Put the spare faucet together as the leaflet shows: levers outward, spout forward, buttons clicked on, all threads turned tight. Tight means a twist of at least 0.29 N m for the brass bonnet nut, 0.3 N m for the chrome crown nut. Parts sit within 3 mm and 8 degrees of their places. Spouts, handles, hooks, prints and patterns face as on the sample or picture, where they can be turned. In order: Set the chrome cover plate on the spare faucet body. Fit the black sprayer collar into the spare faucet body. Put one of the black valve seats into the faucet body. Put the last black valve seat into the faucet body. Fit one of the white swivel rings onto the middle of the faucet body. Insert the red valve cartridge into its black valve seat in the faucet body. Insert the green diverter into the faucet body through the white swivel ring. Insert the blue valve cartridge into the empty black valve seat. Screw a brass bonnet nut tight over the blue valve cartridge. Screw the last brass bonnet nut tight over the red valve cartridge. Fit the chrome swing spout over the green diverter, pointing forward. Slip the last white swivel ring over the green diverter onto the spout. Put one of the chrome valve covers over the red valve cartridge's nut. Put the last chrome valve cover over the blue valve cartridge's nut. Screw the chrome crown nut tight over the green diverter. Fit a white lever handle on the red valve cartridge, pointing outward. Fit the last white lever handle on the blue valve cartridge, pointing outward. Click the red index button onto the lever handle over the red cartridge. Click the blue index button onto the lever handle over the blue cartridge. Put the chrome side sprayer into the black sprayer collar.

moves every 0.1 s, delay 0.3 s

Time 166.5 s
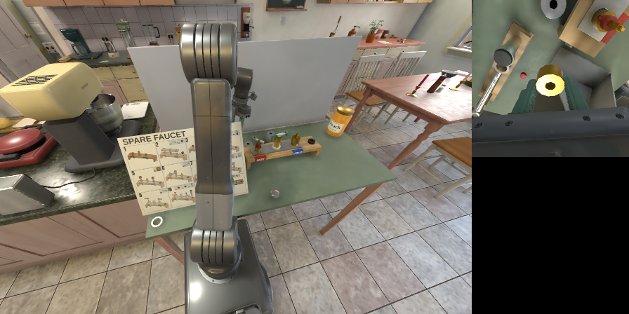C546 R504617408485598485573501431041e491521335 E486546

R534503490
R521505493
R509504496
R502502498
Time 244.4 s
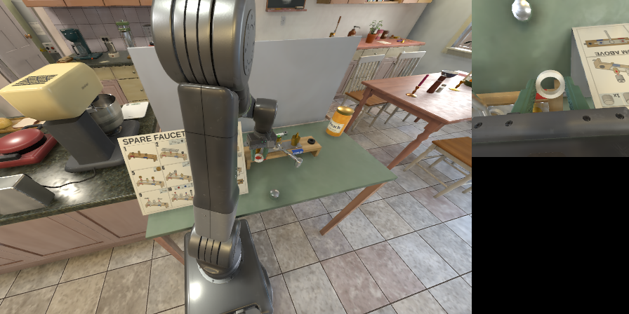C546 R529627373499600500403499475043e495511309 E486546

R532489543
R531491542
R527495537
R521500528
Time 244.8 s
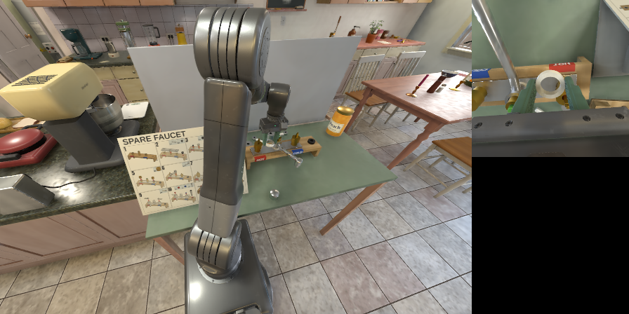C546 R543622392499600500403499475043e502517324 E486546

R513502517
R506503508
R501502502
hold
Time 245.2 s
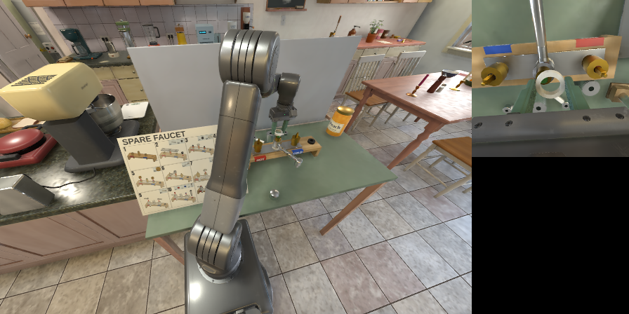C546 R555621408499600499403499475043e509524336 E486546

hold
hold
hold
R499499498
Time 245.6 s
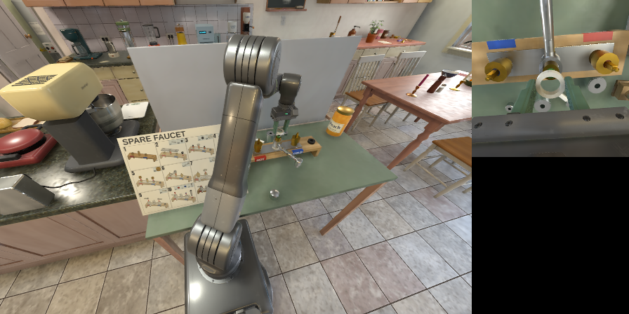C546 R556622410499600500403499475043e510526339 E486546

R498499497
hold
R498498498
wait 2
R500501497
R500504496
